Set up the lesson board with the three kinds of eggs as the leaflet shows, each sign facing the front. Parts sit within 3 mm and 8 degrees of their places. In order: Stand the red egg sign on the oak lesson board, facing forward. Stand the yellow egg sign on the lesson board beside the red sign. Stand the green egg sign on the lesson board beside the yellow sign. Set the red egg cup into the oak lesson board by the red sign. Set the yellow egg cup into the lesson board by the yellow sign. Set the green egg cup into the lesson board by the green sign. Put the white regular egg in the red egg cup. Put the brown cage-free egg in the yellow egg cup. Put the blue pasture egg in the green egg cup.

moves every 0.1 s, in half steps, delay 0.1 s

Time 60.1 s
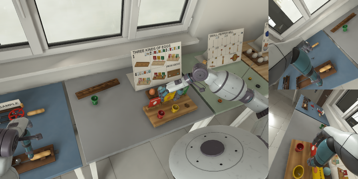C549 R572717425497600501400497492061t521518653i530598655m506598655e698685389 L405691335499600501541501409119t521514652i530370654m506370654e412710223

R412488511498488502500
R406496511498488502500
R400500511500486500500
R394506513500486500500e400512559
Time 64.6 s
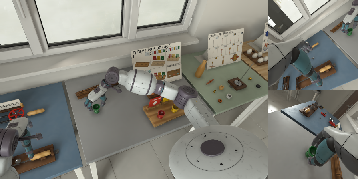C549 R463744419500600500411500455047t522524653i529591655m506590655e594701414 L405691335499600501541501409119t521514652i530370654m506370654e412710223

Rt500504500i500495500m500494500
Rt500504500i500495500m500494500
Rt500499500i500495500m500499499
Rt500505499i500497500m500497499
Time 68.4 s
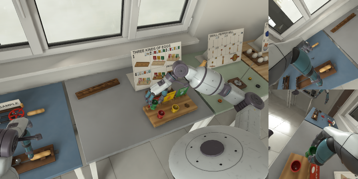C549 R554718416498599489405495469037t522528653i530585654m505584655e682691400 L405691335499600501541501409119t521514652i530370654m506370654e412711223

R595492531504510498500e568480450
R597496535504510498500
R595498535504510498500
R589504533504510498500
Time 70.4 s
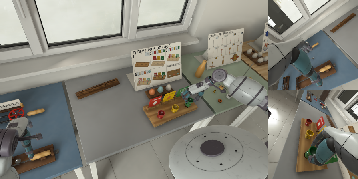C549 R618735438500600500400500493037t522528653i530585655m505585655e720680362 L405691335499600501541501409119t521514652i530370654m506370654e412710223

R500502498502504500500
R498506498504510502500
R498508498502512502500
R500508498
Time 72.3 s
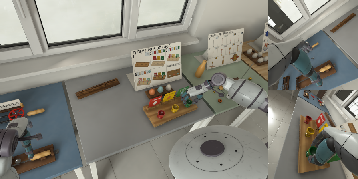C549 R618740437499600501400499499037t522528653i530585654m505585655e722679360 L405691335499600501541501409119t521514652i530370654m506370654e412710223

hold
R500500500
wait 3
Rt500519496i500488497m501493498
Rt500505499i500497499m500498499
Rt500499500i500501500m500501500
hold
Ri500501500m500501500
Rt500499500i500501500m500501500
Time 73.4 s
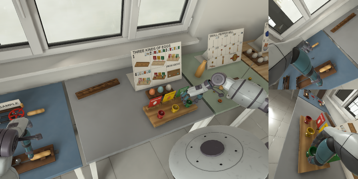C549 R618740437499600501400499499043t521525653i530588655m505587655e722679360 L405691335499600501541501409119t521514652i530370654m506370654e412710223

Rt500497500i500503500m500503500
Rt500493500i500508500m500510500
Rt500491500i500510500m500512500
Rt500494500i500508500
Rt500498500
hold
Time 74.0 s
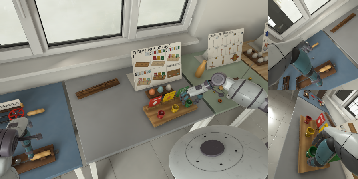C549 R618740437499600501400499499061t521517653i530597655m505598655e722679360 L405691335499600501541501409119t521514652i530370654m506370654e412710223

R500496500
R500478500500502500500
R500458500500506500500
R498440502502514500500m501499499
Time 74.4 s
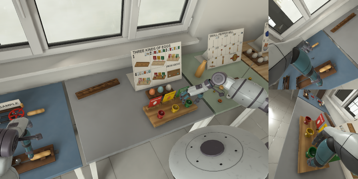C549 R618736437499600501400499501062t521517653i530598655m505599655e722679360 L405691335499600501541501409119t521514652i530370654m506370654e412710223

R494432506502520500500
R490432510500522500500
R486442514500520500500
R483452523500518500500
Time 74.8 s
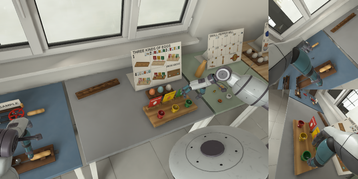C549 R616723439500600502401499515061t521517653i530598655m506598654e722677360 L405691335499600501541501409119t521514652i530370654m506370654e412710223

R479460529500518500500
R475468535500520502500
R471472539502520502500
R466478547502520502500
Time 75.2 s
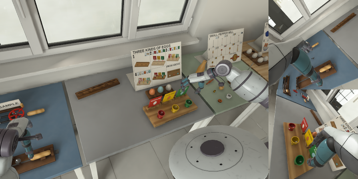C549 R611715446499600502404499528061t521517653i530598655m506598654e719680365 L405691335499600501541501409119t521514652i530370654m506370654e412710223

R462486555502522500500
R458496561502524500500e464516549
R456502563502526500500
R458510561500526500500
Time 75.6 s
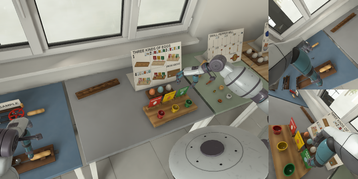C549 R604714456500600502409499542061t521517653i530598655m506598654e713683373 L405691335499600501541501409119t521514652i530370654m506370654e412710223

R460518555500524500500
R464524547502522500500
R467530543502520500500
R473540535500520500500
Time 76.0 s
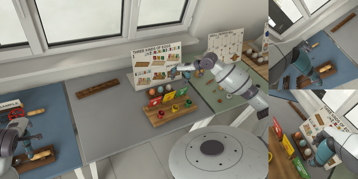C549 R596718468500600501418499558061t521517653i530598655m506598654e703687384 L405691335499600501541501409119t521514652i530370654m506370654e412710223

R475550531500522500500
R475562529500524500500
R477566527500524500500
R483558521500520500500e486512510
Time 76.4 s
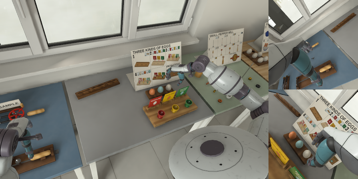C549 R590729474500600500429500570061t521517653i530598655m506598654e698692388 L405691335499600501541501409119t521514652i530370654m506370654e412710223

R488542514502514500500
R494522506
hold
R500500500500500500500
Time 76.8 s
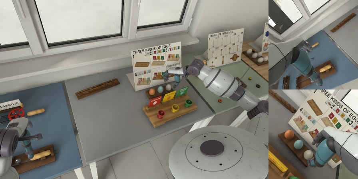C549 R589735476500600500433500574061t521517653i530598655m506598654e697693389 L405691335499600501541501409119t521514652i530370654m506370654e412710223

hold
hold
R500510500t500504500i500496500m500497500
R500526498t500505500i500495500m500496500
R500542496t500505500i500495500m500496500
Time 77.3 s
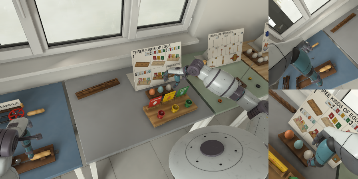C549 R589736476500600500433500574058t521519653i530596655m506597654e697693388 L405691335499600501541501409119t521514652i530370654m506370654e412710223

R500552498t500504500i500495500m500496501
R500548500t500504500i500495500m500496501
R498538500t500504500i500495500m500495500
R498520500t500504500i500495500m500494500
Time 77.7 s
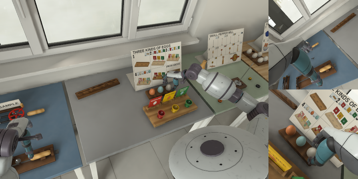C549 R589746476500600500433500574047t521524653i530590655m506592655e697696388 L405691335499600501541501409119t521514652i530370654m506370654e412711223

R500508500t500504500i500495500m500494500
Rt500504500i500495500m500495500
Rt500504500i500499500m500494500
Rt500501500i500499500m500499500
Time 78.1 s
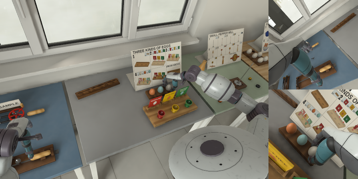C549 R589747476500600500433500574038t522528654i530585655m506585655e697697388 L405691335499600501541501409119t521514652i530370654m506370654e412710223

Rt500505499i500496499m500499499
Rt500509498i500493498m500498498
Rt500508498
Rt500509498i500493499m500496499
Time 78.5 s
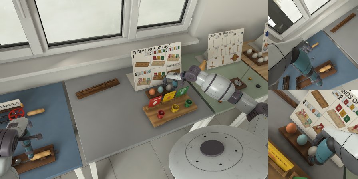C549 R589747476500600500433500574036t522529653i530585655m506585654e697697388 L405691335499600501541501409119t521514652i530370654m506370654e412710223

hold
R500488500
R500470500500498500500
R498454496502494500500t501510498
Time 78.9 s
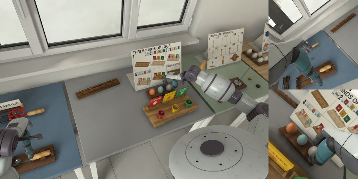C549 R589746476500600500433500574035t521529653i530584655m506584654e697696388 L405691335499600501541501409119t521514652i530370654m506370654e412710223

R498448492502490500500
R495446484504486500500t501511498i499492498
R491444476504484500500t501512498m500496499e506480498
R487442466502484500500e510476496
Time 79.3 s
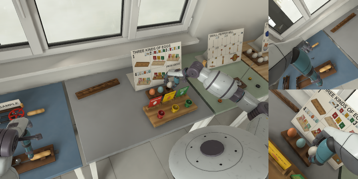C549 R588736474500600502428498569035t521529653i530584655m506584654e698693387 L405691335499600501541501409119t521514652i530370654m506370654e412710223

R485440456502482500500
R482442447502480500500
R478442443502480502500
R478446439500480502500
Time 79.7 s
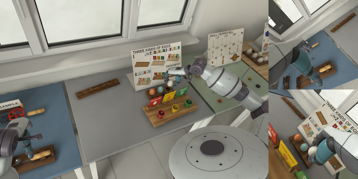C549 R585724465500600505419497559035t521529653i530584655m506584654e700689386 L405691335499600501541501409119t521514652i530370654m506370654e412710223

R480452437500480500500
R482460437500482500500
R482468439500482500500
R484478438498482500500
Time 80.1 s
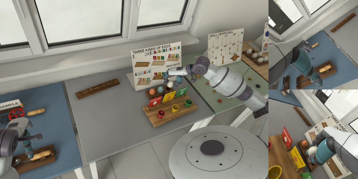C549 R581714452498600506412496548035t521529653i530584655m506584654e702687385 L405691335499600501541501409119t521514652i530370654m506370654e412710223

R484486442498484500500
R486494442498484500500
R486500444498484498500
R488506442498484498500e506494494
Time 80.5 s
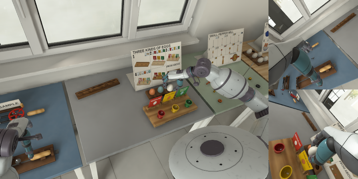C549 R577712440498600506407496537035t521529653i530584655m506584654e703687384 L405691335499600501541501409119t521514652i530370654m506370654e412710223

R486514442496486498500e508494494
R486522442496484500500
R484528442496482498500
R480534445498482498500
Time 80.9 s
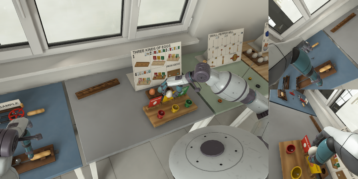C549 R575715428499600504404498527035t521529653i530584655m506584654e704686383 L405691335499600501541501409119t521514652i530370654m506370654e412710223

R478542447496482498500
R476548449496482498500
R474554449496480498500
R477550457496482500500
